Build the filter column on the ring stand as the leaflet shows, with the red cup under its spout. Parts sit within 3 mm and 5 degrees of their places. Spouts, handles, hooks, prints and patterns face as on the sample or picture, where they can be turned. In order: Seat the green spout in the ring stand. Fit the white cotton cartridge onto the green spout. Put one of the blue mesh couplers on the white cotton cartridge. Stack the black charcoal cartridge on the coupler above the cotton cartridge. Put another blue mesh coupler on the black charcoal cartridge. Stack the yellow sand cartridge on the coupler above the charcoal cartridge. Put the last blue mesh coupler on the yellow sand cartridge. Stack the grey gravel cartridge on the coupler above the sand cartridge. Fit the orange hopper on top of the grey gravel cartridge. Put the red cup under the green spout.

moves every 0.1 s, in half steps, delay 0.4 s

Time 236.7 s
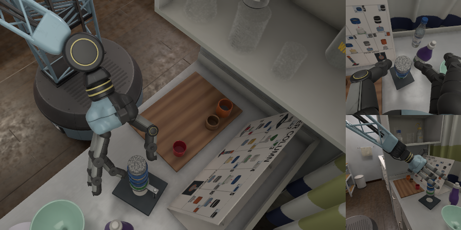C561 R488669312539567437416499446058t500458676i530607669m500539678r470608670e366566391

R486494523i500502499
R475492540
R465488558e459484532
R462486573500498500500e448484539
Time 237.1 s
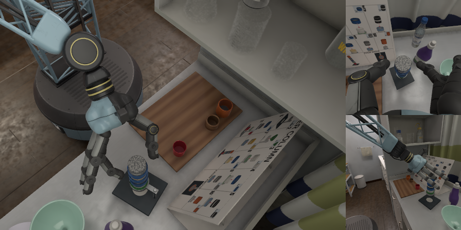C561 R487669313539567437416499446069t500452676i530624658m500545678r470623659e366565392

R468492580501494498500i500502498
R491502580501488498500
R521516573499484497500
R552528563499478497500
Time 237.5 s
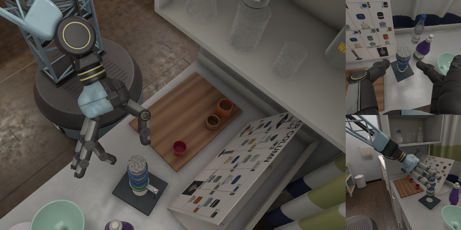C561 R481667323539567437416499446069t500452676i530623658m500545678r470624657e361563396

R572536555499472497500e508556458
R580540551497472497500e515566450
R582542550498472495500e524566449
R585542549498470495500e532564450
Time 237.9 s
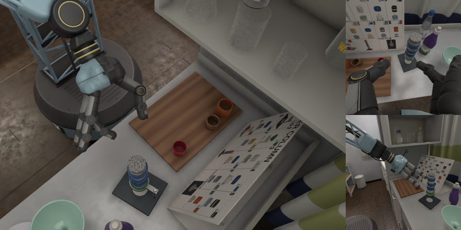C561 R482669340546566440421499438069t500452676i530623659m500545678r470624657e352563401

R585544549499470496500e538564452
R585542549499470496500e541564455
R585542549498470495500
R585542549498472495500
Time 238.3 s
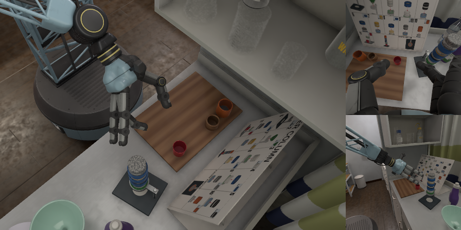C561 R500677351560563451436500423069t500452676i530623659m500545678r470624657e357576391

R585542549498472495500
R585542549498470495500
R583540546498470495500
R582540546499472497500e565548472
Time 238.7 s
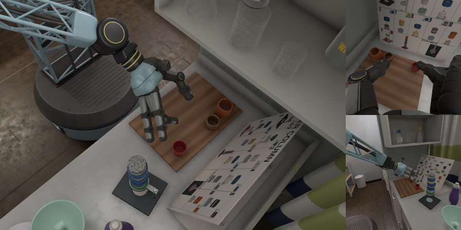C561 R519687362571561465456500410069t500452676i530623659m500545678r470624657e366589381

R574536543499476497500e561544477
R560528534499480497500
R543522523499484497500
R526512516499490497500
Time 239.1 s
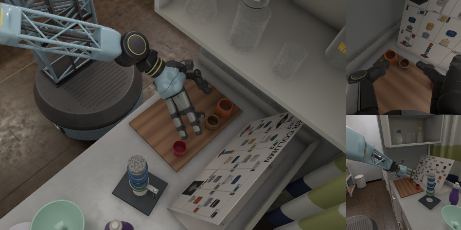C561 R536695372579558478474499404069t500452676i530623659m500545678r470624657e380601373

R513506507
R505500504
hold
hold
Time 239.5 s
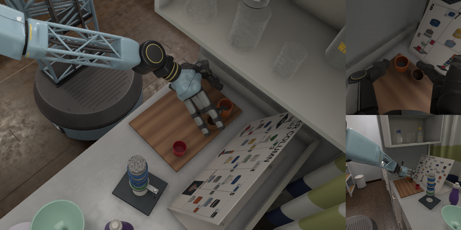C561 R550702380582556491490498401069t500452676i530623659m500545678r470624657e392608369

R507504498t500501500i500502498m500499500
R514510496t500504500m500496500
R520522497t500505500m500495500
R525532496t500505500m500495500
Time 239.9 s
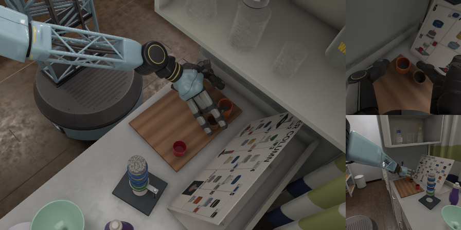C561 R551702381582556491491498400069t500452676i530623659m500545678r470624657e393610369

R518538498t500505500m500495500
R509538499t500505500m500495500
R500526500500500500500t500505500m500495500
R499516502t500505500m500495500
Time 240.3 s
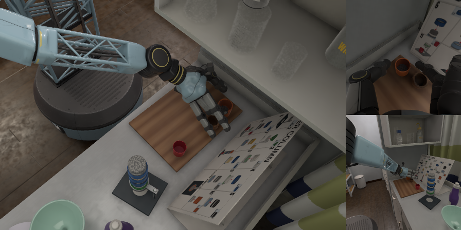C561 R554706380582556492491498400063t500455676i530622659m500542678r470624657e396612368

R500506500t500505500m500495500
Rt500505500m500495500
Rt500505500m500495500
R500498500t500506498i500501499m500489497r500499501
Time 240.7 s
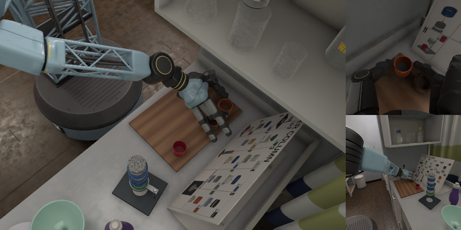C561 R556713380582556492491499400053t500460676i530622659m500536678r470624657e399620367

R500490500t500513497i500498502m500477493r500495504
R498476499t500520494i500494505m500468488r500492507
R492456497i500491507m500470489r500492506
R483440494500504500500t500522494i500491507m500469489r500492506
R467436486500510500500i500494504r500492506
